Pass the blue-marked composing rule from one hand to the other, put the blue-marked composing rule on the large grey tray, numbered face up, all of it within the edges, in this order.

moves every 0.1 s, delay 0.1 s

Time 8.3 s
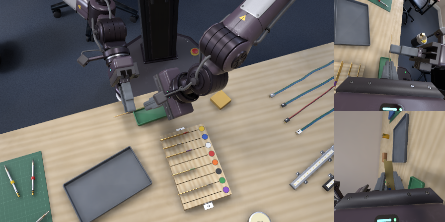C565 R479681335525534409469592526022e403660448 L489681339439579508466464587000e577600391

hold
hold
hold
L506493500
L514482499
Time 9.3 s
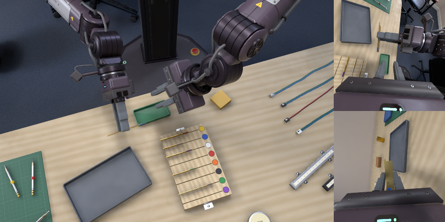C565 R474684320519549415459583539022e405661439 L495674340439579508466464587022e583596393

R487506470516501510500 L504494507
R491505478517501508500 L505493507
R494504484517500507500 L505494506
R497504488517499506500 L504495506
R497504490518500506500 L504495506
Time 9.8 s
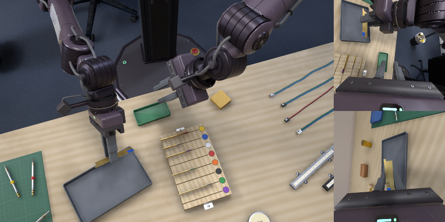C565 R467688306508575435448559562022e422666421 L497671343439579508466464587022e586594395

R498503492518500506500 L504495506
R498502492518500506500 L504495506
R497502492518500506500 L504494506
R497502491518500506500 L504494506
R497501491517500507500 L504494506
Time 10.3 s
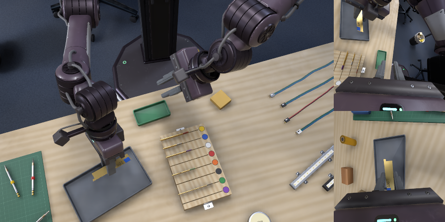C565 R466691299497595468443525578022e446660399 L499668345439579508466464587022e590593397

R496501492517500507500 L504494506
R497504494515500505500 L504494506
R498509496511500503500 L503494507
R498514498506500502500 L503495506
R498515500 L503495505
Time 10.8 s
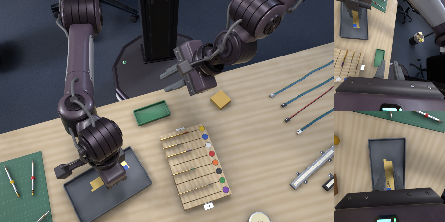C565 R464694296489599492442501581022e449648387 L501665348439579508466464587022e593592398

R500512501 L502496504
R500507502 L502498504
R500503502 L501499503
hold
L500499501
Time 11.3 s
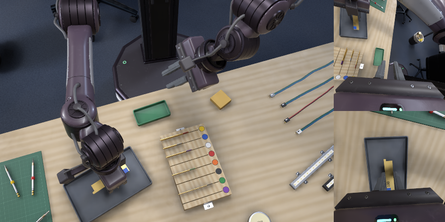C565 R464699295489599492442500581022e448647386 L502664349439579508466464587022e595591399

hold
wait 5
R500504502
R500510502
R500509502500501500500
R500505501500501500514
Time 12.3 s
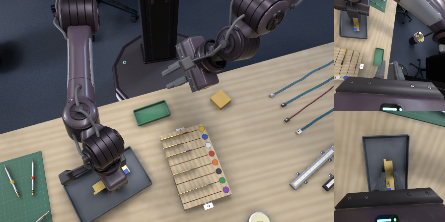C565 R464702295489599492442500581022e448647386 L502664349439579508466464587022e595591399

R500502501500500500500
hold
hold
hold
hold
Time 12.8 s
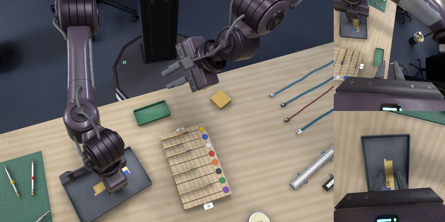C565 R464704295489599492442500582036e447647386 L502664349439579508466464587022e595591399

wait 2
R501487502
R501475502
R502467503 L500499501
R503463504
R504460504
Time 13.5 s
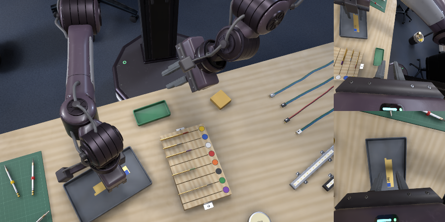C565 R464693296489599492442500582036e450647386 L502664349439579508466464587022e594591399

R503461503
R503468503e509488491
R502476503e507489492
R502486502
R501492501
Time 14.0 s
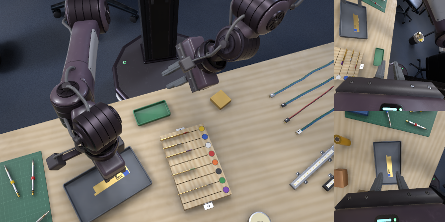C565 R466677297489599492442500582036e454645384 L502664349439579508466464587022e594591399

hold
R500499502
hold
hold
hold
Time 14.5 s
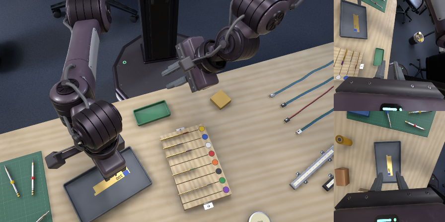C565 R466675297489599492442500582036e455644384 L502664349439579508466464587022e594591399

hold
hold
hold
hold
hold
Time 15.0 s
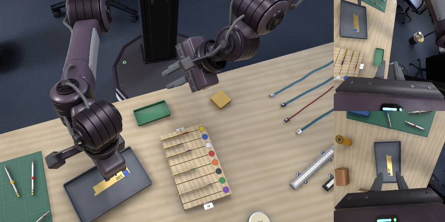C565 R466675297489599492442500582036e455644384 L502664349439579508466464587022e594591399

done
